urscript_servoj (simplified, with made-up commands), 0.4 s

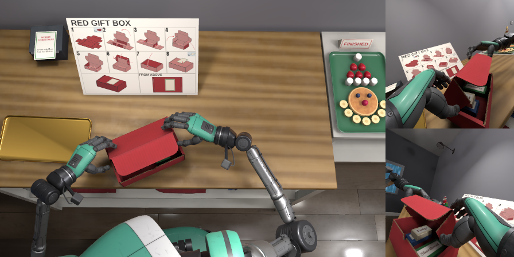R joints 14 50 -7 116 119 -46 -38, 460 -119 1009, 9 79 -61, 55 47 69, 65, tips 15 10 124, 20 92 124, 4 88 124, -13 82 122, -27 82 109. L joints 8 29 0 137 62 -66 8, 426 91 990, 14 -58 -81, -81 40 -42, 57, tips 15 -11 124, 21 -84 126, 4 -82 125, -12 -83 121, -28 -85 109. Torso joints 242. Base. Camera 101 -121 2164, 31 -5 -95, -15 -99 0
right: servoj([0.2441, 0.8642, -0.1306, 2.0159, 2.0759, -0.7989, -0.6606])
right: rq_move(83)
right: set_thumb([0.015, 0.010, 0.124])
right: set_index([0.020, 0.092, 0.124])
right: set_middle([0.004, 0.088, 0.124])
right: set_ring([-0.013, 0.082, 0.122])
right: set_little([-0.027, 0.082, 0.109])
left: servoj([0.1367, 0.5033, -0.0029, 2.3839, 1.0745, -1.1533, 0.1402])
left: rq_move(105)
left: set_thumb([0.015, -0.011, 0.124])
left: set_index([0.021, -0.084, 0.126])
left: set_middle([0.004, -0.082, 0.125])
left: set_ring([-0.012, -0.083, 0.121])
left: set_little([-0.028, -0.085, 0.109])
set_torso([0.242])
set_base([0.000, 0.000, 0.0000])

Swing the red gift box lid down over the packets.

right: servoj([0.4306, 1.0371, -0.2340, 2.0736, 2.0060, -0.9026, -0.3813])
right: rq_move(107)
right: set_thumb([0.015, 0.011, 0.125])
right: set_index([0.021, 0.083, 0.125])
right: set_middle([0.004, 0.083, 0.125])
right: set_ring([-0.013, 0.083, 0.121])
right: set_little([-0.028, 0.085, 0.109])
left: servoj([0.1367, 0.5032, -0.0038, 2.3828, 1.0741, -1.1541, 0.1396])
left: rq_move(107)
left: set_thumb([0.016, -0.012, 0.124])
left: set_index([0.021, -0.081, 0.126])
left: set_middle([0.004, -0.082, 0.126])
left: set_little([-0.028, -0.084, 0.109])
set_base([0.000, 0.000, -0.0001])
